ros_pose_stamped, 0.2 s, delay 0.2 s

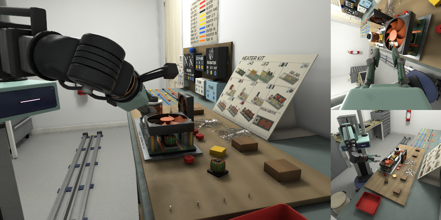R 473 268 162, -30 84 -46, 53 -25 -81, 33. Base. Camera 829 -141 276, -58 78 -24, 81 59 -3
pose: {position: {x: 0.4728, y: 0.2682, z: 0.1616}, orientation: {x: -0.790, y: -0.323, z: -0.022, w: 0.520}}
gripper: {position: 0.0326}
base: {forward: 0.0000, left: 0.0000, turn_left: 0.000}

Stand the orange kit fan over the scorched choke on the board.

pose: {position: {x: 0.4952, y: 0.2181, z: 0.0954}, orientation: {x: -0.729, y: -0.050, z: 0.000, w: 0.683}}
